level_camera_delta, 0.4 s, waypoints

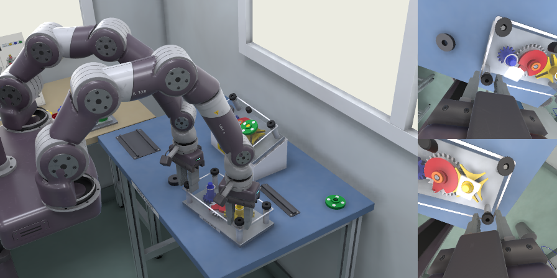R 38 918 1038, -1 100 1, 92 1 -39, 36. L -100 917 1203, -1 100 0, 70 0 -71, 36. Base. Camera 998, -2 54 84, 100 4 0

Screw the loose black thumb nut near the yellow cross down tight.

R501500500500398500500 L500500500501398501500 B500500500
